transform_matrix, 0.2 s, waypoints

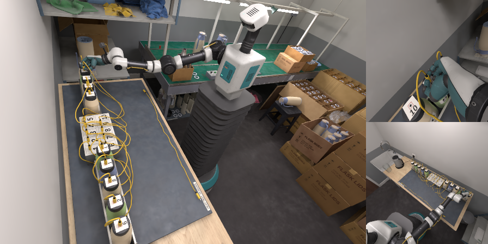R 757 -508 206, 80 21 -57, 25 -97 -2, 0, tips 17 36 105, 19 57 108, 6 44 67, -10 41 59, -21 41 54. Base. Camera 975 581 870, -54 -49 -68, -79 58 21
matrix: 0.555 0.245 0.795 0.757 0.124 -0.969 0.212 -0.508 0.823 -0.020 -0.568 0.206; gripper: 0.000; thumb: 0.017 0.036 0.105; index: 0.019 0.057 0.108; middle: 0.006 0.044 0.067; ring: -0.010 0.041 0.059; little: -0.021 0.041 0.054
base: 0.000 0.000 0.000

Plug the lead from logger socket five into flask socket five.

matrix: 0.555 0.246 0.795 0.757 0.124 -0.969 0.213 -0.508 0.823 -0.019 -0.568 0.206; gripper: 0.010; thumb: 0.018 0.028 0.107; index: 0.018 0.066 0.108; middle: 0.006 0.044 0.072; ring: -0.010 0.040 0.066; little: -0.021 0.039 0.056
